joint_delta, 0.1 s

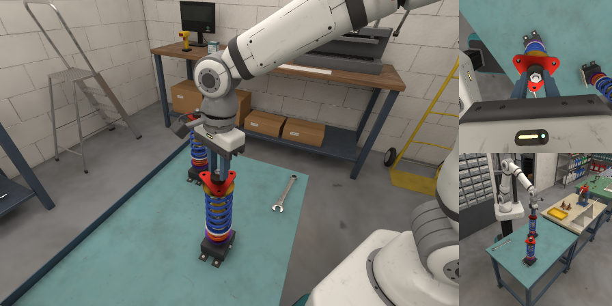R joints -32 12 111 0 56 112, 443 239 314, 0 0 -100, 98 18 0, 28. Torso joints 476. Camera 112 446 652, 66 -47 -59, -56 -82 3

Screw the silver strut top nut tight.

R499500500498500222500
